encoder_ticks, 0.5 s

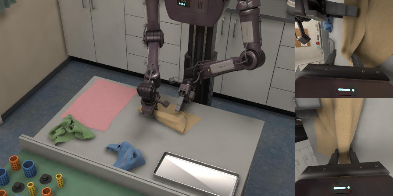R joints 12 -8 -20 70 18 -105 -85, 412 -63 865, -37 0 -93, 93 -1 -37, 32. L joints 23 22 -111 87 84 -46 -55, 382 52 892, 88 0 -47, -47 1 -88, 48. Torso joints 900. Base. Camera 1699 501 2069, -71 -33 -62, -41 91 -1
2189,1952,1820,2843,2250,849,1076,32,2306,2294,788,3044,3001,1528,1427,48,900,0,0,2048

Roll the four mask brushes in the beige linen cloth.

2190,1952,1820,2843,2249,848,1076,28,2300,2298,795,3047,3000,1537,1421,48,900,0,0,2048
